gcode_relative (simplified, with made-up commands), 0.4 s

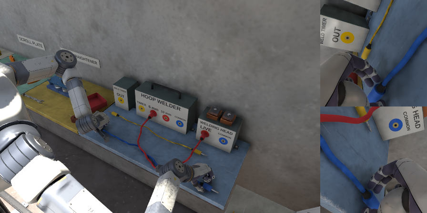R 572 -419 18, 22 -47 -86, 96 23 12, 31, tips 15 24 125, 24 70 125, 7 69 126, -10 40 66, -21 39 59. L 431 156 18, -1 51 -86, -96 -23 -12, 30, tips 15 -24 124, 24 -69 125, 6 -69 125, -10 -40 66, -22 -39 59. Base. Camera 61 -705 853, 53 58 -62, 74 -67 1

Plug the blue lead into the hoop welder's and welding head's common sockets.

T1 G91 G1 X-0.2 Y0.2 Z-0.3 A0.0 B0.0 C0.0 S10.9
T1 M100 (thumb) 0.5 11.5 -0.1
T1 M100 (index) 0.0 -10.9 1.0
T1 M100 (middle) 0.0 -11.6 0.8
T2 G91 G1 X-0.1 Y0.2 Z-0.4 A0.0 B0.0 C0.0 S12.9
T2 M100 (thumb) -0.3 -8.3 -0.6
T2 M100 (index) 0.0 7.1 -0.5
T2 M100 (middle) 0.0 7.0 -0.2
